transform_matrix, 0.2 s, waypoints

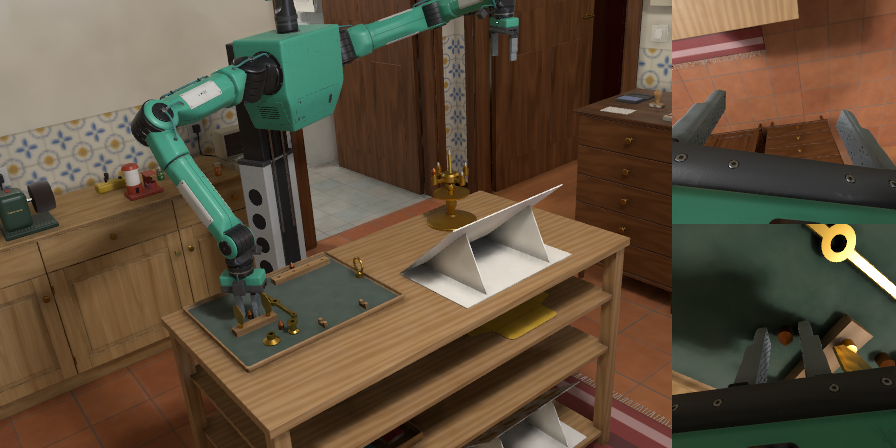R 345 -674 20, 1 0 -100, 91 41 1, 29. L 623 418 484, 0 0 -100, -77 64 1, 110. Base. Camera 1444 -1738 902, -54 74 -40, 83 55 -10
right matrix: -0.410 0.912 0.008 0.345 0.912 0.410 0.000 -0.674 -0.003 0.007 -1.000 0.020; gripper: 0.029
left matrix: -0.642 -0.767 -0.004 0.623 -0.767 0.642 0.003 0.418 0.000 0.005 -1.000 0.484; gripper: 0.110
base: 0.000 0.000 0.000

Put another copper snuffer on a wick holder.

right matrix: -0.410 0.912 0.008 0.345 0.912 0.410 0.000 -0.673 -0.003 0.007 -1.000 0.020; gripper: 0.000
left matrix: -0.642 -0.767 -0.005 0.623 -0.767 0.642 0.003 0.418 0.001 0.005 -1.000 0.484
